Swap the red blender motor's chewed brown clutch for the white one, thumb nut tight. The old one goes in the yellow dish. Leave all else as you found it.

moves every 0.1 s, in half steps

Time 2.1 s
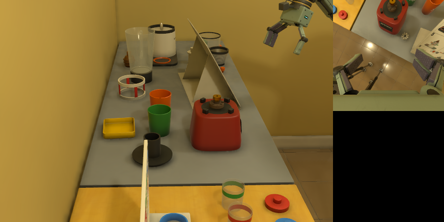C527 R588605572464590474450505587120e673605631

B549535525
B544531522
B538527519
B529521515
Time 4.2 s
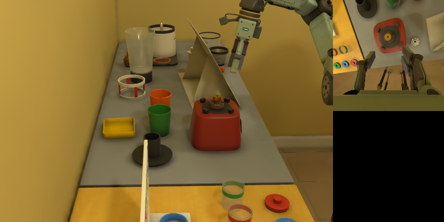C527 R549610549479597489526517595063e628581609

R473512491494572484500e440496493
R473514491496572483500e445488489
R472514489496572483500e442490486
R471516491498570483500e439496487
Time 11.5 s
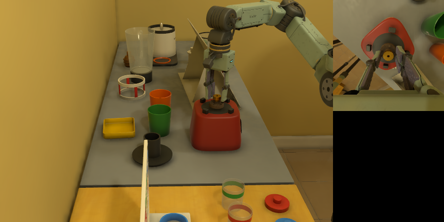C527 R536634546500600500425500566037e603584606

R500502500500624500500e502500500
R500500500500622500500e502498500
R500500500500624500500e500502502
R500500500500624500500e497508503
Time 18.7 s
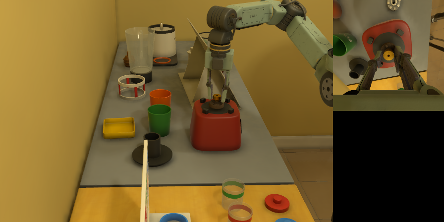C527 R536634546500600500597500475027e604583606

hold
hold
hold
hold
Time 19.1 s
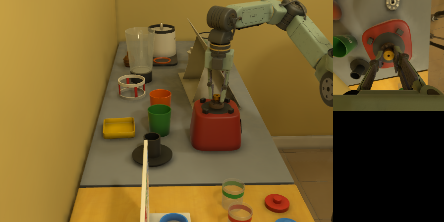C527 R537634546500600500597500474025e604583606

R500498500500450500500e485530509
R500498500500400500500
R500498500500380500500
R500498500500380500500e486528505
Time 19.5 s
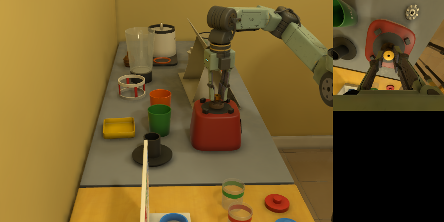C527 R537633546500600500591500541024e600591608

R500498500500380500500e495514503
R500498500500378500500e498502500
R500498502500376500500e498502500
R498498501500378500500e499496498
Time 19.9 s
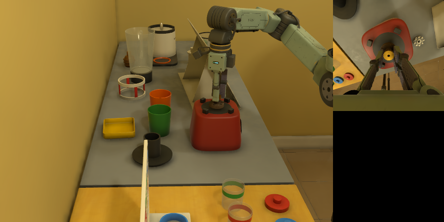C527 R537633546500600500525500597024e599593608

R498498501500378500500e503488497
R498498500500378500500e500498500
R498498500500376502500e498502500
R498498500500376502500e500496498
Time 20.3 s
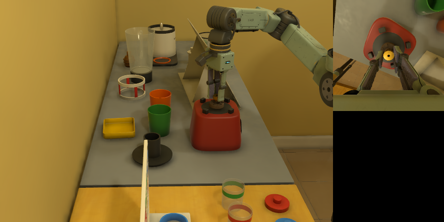C527 R537633546501600500441500580024e599593608

R498498500500378502500e498504500
R498498500500378502500e500500500
R498498500500376502500e496504499
R498498500500376502500e500500500
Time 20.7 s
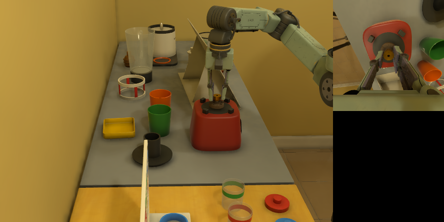C527 R537633547500600500400500504024e599593608

R498498500500378500500e504492499
R499498498500376500500e500498500
R499498498500376500500e500498500
R499498498498378500500e501502502
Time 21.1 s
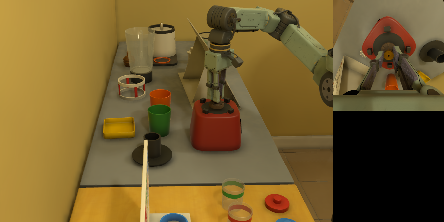C527 R537633547500600500435500424024e599593608

R499498498498378500500e500500500
R499498498500378500500e500498500
R500498498500376500500e498506501
R500498498500384500500
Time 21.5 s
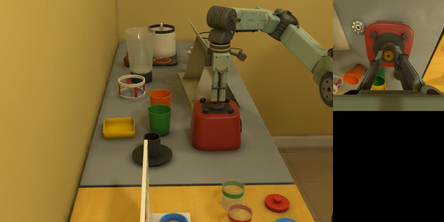C527 R536633547500600500517500401024e599593608

R500498498500428500500
R500498498498472500512
hold
R500498498500510500500
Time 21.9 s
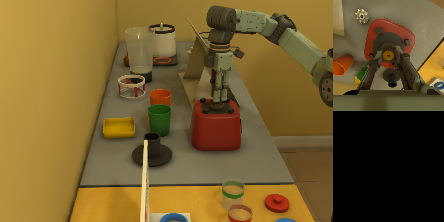C527 R536633546500600500538500407033e597597609

R500498500500552500500e512470495
R500500500500594500500
R501500502500618500500
R502500500500622500500e528442486
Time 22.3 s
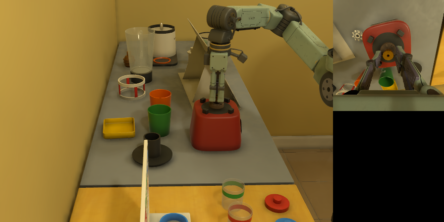C527 R537633546500600500472500404036e601589607

R500500500500622500500e518464492
R500500500500622500500e507484496
R500502500500622500500e502500500
R500500500500622500500e499508504
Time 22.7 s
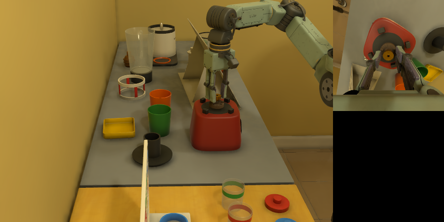C527 R537633546500600500407500462036e603584606

R500498500500624502500e502500500
R500500500500622500500e502496500
R500500500500622500500e500504502
R500500500500622500500e502496499
